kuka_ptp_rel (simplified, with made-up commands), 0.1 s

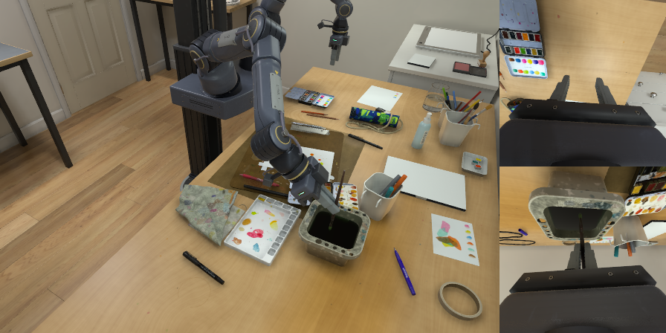R joints 17 61 -56 56 -91 -61 82, 650 -539 876, 70 18 -69, -26 97 0, 7. L joints -10 20 -42 118 -8 37 -22, 348 364 872, 0 0 -100, -2 100 0, 50. Torso joints 487. Base. Camera 745 -1110 1438, -39 67 -63, 87 50 1

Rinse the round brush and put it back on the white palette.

R: PTP_REL {A1 0.68, A2 0.88, A3 -0.04, A4 -2.41, A5 -0.26, A6 -0.09, A7 1.62}
R: GRIP(0.3)
